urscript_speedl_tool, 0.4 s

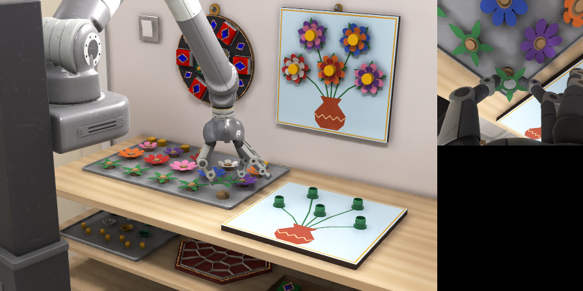R 22 662 1677, 4 100 1, 99 -4 15, 35, tips 0 -32 176, 30 119 162, 0 27 178, -30 115 165. Base. Camera 1527, 0 32 95, 100 -1 0

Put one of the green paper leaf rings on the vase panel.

speedl(in_tool([-0.122, 0.153, -0.065, 0.01, 0.00, 0.18]), a=5)
rq_move(220)
set_thumb([0.000, 0.000, 0.000])
set_index([0.000, 0.000, 0.000])
set_middle([0.000, 0.000, 0.000])
set_ring([0.000, 0.000, 0.000])
set_base([0.000, 0.000, 0.000])
